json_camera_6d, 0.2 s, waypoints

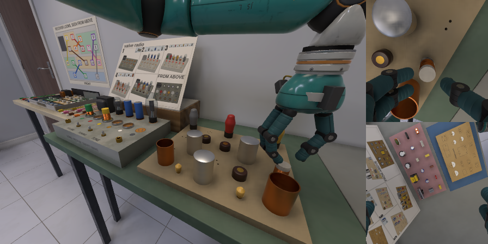R 383 3 -261, 0 92 39, -66 -30 69, 126, tips 0 -75 146, 12 74 147, -12 74 147. L 205 61 262, 1 92 39, 100 2 -7, 32, tips 0 25 145, 12 -24 146, -12 -24 146. Base. Head 49 23. Camera 235, 0 -92 -39
{"right": {"position": [0.383, 0.003, -0.261], "rotation": [-0.752, 0.258, -0.607, -0.660, -0.298, 0.690], "gripper": 0.126, "thumb": [0.000, -0.075, 0.146], "index": [0.012, 0.074, 0.147], "middle": [-0.012, 0.074, 0.147]}, "left": {"position": [0.205, 0.061, 0.262], "rotation": [0.074, -0.391, 0.917, 0.997, 0.023, -0.071], "gripper": 0.032, "thumb": [0.000, 0.025, 0.145], "index": [0.012, -0.024, 0.146], "middle": [-0.012, -0.024, 0.146]}, "base": [0.000, 0.000, 0.000], "head": [0.849, 0.400]}

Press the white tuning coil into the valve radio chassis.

{"right": {"position": [0.383, 0.003, -0.261], "rotation": [-0.752, 0.257, -0.607, -0.659, -0.298, 0.690], "gripper": 0.126, "thumb": [0.000, -0.075, 0.146], "index": [0.012, 0.074, 0.147], "middle": [-0.012, 0.074, 0.147]}, "left": {"position": [0.207, 0.066, 0.265], "rotation": [0.073, -0.390, 0.918, 0.997, 0.022, -0.070], "gripper": 0.032, "thumb": [0.000, 0.025, 0.146], "index": [0.012, -0.024, 0.147], "middle": [-0.012, -0.023, 0.146]}, "base": [0.000, 0.000, 0.000], "head": [0.849, 0.400]}
